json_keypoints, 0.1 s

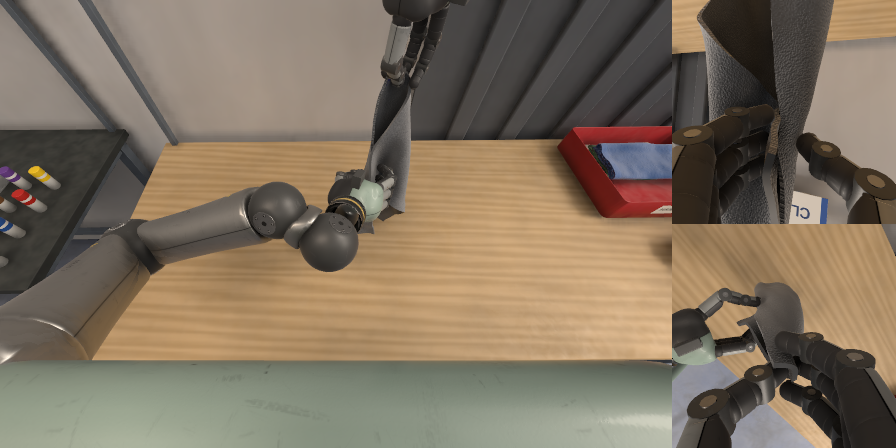R 520 -93 1292, 10 -1 -100, 84 -54 9, 0, tips 0 -5 143, 23 2 145, 0 12 148, -23 2 144. L 495 -66 1099, 85 -32 -41, 35 94 -1, 19, tips 0 19 145, 23 -17 147, 0 -18 147, -23 -17 146. Base. Head 0 57. Camera 124 0 1509, 54 0 -84, 0 -100 0
{"right": {"points": [508.5, -91.2, 1411.5, 511.9, -87.5, 1291.2, 528.6, -98.3, 1293.0], "thumb": [0.0, -4.9, 142.7], "index": [23.0, 2.4, 144.7], "middle": [0.0, 12.2, 148.2], "ring": [-23.0, 2.0, 144.3]}, "left": {"points": [393.1, -27.5, 1148.6, 502.3, -47.9, 1099.3, 488.5, -84.6, 1099.6], "thumb": [0.0, 19.3, 145.3], "index": [23.0, -16.8, 146.7], "middle": [0.0, -17.5, 146.7], "ring": [-23.0, -16.7, 146.0]}, "base": [0.0, 0.0, 0.000], "head": [0.000, 1.000]}

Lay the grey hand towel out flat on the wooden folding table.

{"right": {"points": [508.5, -90.9, 1411.6, 512.0, -87.3, 1291.3, 528.7, -98.1, 1293.1], "thumb": [0.0, 1.0, 140.0], "index": [23.0, 3.0, 144.7], "middle": [0.0, 1.9, 144.0]}, "left": {"points": [393.2, -27.0, 1148.7, 502.1, -48.1, 1099.3, 488.9, -83.5, 1099.6], "thumb": [0.0, 18.7, 145.2], "index": [23.0, -16.5, 146.6], "middle": [0.0, -16.9, 146.4], "ring": [-23.0, -17.0, 146.1]}, "base": [0.1, 0.0, 0.000]}
